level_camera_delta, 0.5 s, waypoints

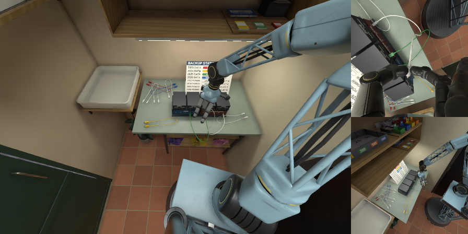R 204 639 503, 0 100 0, -56 0 -83, 2, tips 0 -15 158, 30 124 158, 0 11 160, -30 105 172. Base. Camera 896, 0 83 55, 100 0 0

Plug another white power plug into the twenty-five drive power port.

R509513501496506503498t500519488i500503497m500471478r500506496 B500500500
